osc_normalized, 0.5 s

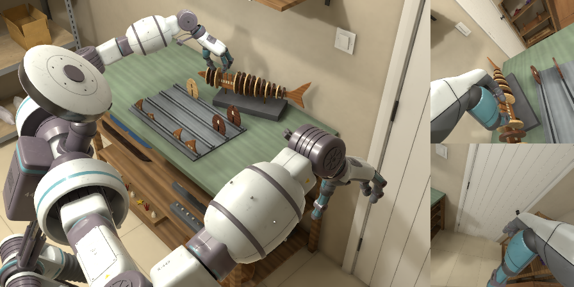R 616 -560 516, 0 0 -100, 100 0 0, 119, tips 21 -14 152, 30 130 154, 6 130 155. L 799 552 201, 17 11 -98, -70 72 -4, 31, tips 22 -32 153, 30 -84 155, 5 -84 155. Base. Camera 57 -1144 1360, 29 70 -65, 91 -41 -3

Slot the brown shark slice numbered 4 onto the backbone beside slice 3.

[0.000, 0.000, 0.000, 0.000, 0.000, 0.000, -1.00, 0.000, 0.000, 0.000, 0.000, 0.000, 0.000, 0.000, 0.000, 0.000, -0.156, -0.399, -0.082, -0.005, -0.004, 0.523, 0.48, 0.000, 0.000, 0.000, 0.000, 0.000, 0.000, 0.000, 0.000, 0.000, 0.000, 0.000, 0.000]
